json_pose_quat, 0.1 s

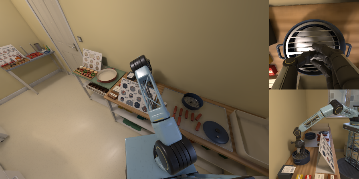R 901 -57 95, -2 -2 -100, -66 -75 2, 9, tips 0 -12 175, 30 2 175, 0 20 179, -30 2 175. Base. Camera 18 192 933, 66 -9 -74, -13 -99 0
{"arm": {"position": [0.901, -0.057, 0.095], "rotation": [0.011, 0.936, -0.353, -0.006], "gripper": 0.009, "thumb": [0.000, -0.012, 0.175], "index": [0.030, 0.002, 0.175], "middle": [0.000, 0.020, 0.179], "ring": [-0.030, 0.002, 0.175]}, "base": [0.000, 0.000, 0.000]}

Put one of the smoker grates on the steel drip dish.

{"arm": {"position": [0.903, -0.053, 0.079], "rotation": [0.046, 0.934, -0.353, -0.020], "gripper": 0.000, "thumb": [0.000, -0.004, 0.172], "middle": [0.000, 0.005, 0.173]}}
